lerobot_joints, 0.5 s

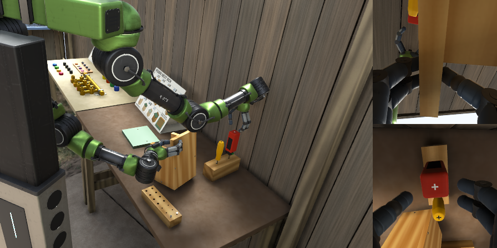R joints 36 46 63 42 -107 97, 632 -535 1112, 1 0 -100, -50 -87 -1, 54, tips 0 -36 145, 12 35 146, -12 35 146. L joints -84 26 56 -85 -100 14, 374 -333 1088, 92 -39 2, 39 92 -10, 11, tips 0 12 142, 12 -16 146, -12 -15 145. Torso joints 758. Base. Camera -648 -692 1781, 84 27 -48, 36 -93 11
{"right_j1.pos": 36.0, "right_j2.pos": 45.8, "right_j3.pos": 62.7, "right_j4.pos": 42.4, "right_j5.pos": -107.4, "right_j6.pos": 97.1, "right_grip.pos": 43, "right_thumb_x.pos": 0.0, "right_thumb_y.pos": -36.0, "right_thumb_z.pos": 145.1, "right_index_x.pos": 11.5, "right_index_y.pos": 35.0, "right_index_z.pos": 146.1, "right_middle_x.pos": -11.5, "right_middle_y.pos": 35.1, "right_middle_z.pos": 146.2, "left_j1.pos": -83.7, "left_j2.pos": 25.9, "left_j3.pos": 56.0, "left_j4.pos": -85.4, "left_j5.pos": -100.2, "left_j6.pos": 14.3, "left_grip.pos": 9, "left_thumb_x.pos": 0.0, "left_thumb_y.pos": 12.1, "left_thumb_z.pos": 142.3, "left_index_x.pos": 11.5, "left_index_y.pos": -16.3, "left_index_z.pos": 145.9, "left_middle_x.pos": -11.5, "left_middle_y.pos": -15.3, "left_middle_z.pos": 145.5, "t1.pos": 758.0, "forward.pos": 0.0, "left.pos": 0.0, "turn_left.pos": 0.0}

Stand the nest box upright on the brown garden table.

{"right_j1.pos": 35.9, "right_j2.pos": 45.7, "right_j3.pos": 63.0, "right_j4.pos": 42.4, "right_j5.pos": -107.6, "right_j6.pos": 97.3, "right_grip.pos": 43, "right_thumb_x.pos": 0.0, "right_thumb_y.pos": -36.3, "right_thumb_z.pos": 145.1, "right_index_x.pos": 11.5, "right_index_y.pos": 34.7, "right_index_z.pos": 146.1, "right_middle_x.pos": -11.5, "right_middle_y.pos": 34.7, "right_middle_z.pos": 146.2, "left_j1.pos": -84.6, "left_j2.pos": 31.6, "left_j3.pos": 43.0, "left_j4.pos": -86.7, "left_j5.pos": -101.9, "left_j6.pos": 15.6, "left_grip.pos": 0, "left_thumb_x.pos": 0.0, "left_thumb_y.pos": -20.8, "left_thumb_z.pos": 120.4, "left_index_x.pos": 11.5, "left_index_y.pos": 17.8, "left_index_z.pos": 126.9, "left_middle_x.pos": -11.5, "left_middle_y.pos": 17.8, "left_middle_z.pos": 127.4, "t1.pos": 758.0, "forward.pos": -0.2, "left.pos": 0.1, "turn_left.pos": 0.0}
